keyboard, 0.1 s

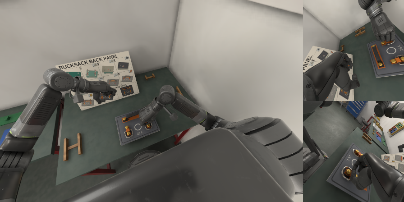R -21 550 229, 0 100 0, -91 0 -41, 0, tips 17 42 106, 20 51 107, 7 44 69, -10 41 61, -21 40 55. L -233 443 320, 1 100 0, -77 0 -64, 15, tips 17 -26 106, 17 -68 108, 7 -43 74, -10 -40 66, -21 -39 60. Base. Head -23 55. Camera 1465, 0 82 57, 100 0 0

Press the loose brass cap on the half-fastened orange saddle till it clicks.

R> f4 s1 q1 thumb -1 -4 4 index -1 4 4 L> x1
